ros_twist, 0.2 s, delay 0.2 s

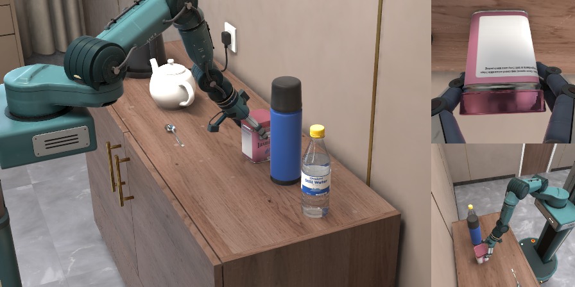R 601 95 82, 58 11 -81, -18 98 0, 67, tips 0 -43 122, 10 38 123, -10 39 123. Camera -95 -1437 899, 32 83 -45, 93 -38 -4

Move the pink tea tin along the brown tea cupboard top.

twist: {linear: {x: 0.003, y: 0.001, z: 0.056}, angular: {x: 0.00, y: 0.00, z: 0.00}}
gripper: {position: 0.053}
thumb: {thumb_x: 0.000, thumb_y: 0.000, thumb_z: 0.000}
index: {index_x: 0.000, index_y: 0.000, index_z: 0.000}
middle: {middle_x: 0.000, middle_y: 0.000, middle_z: 0.000}
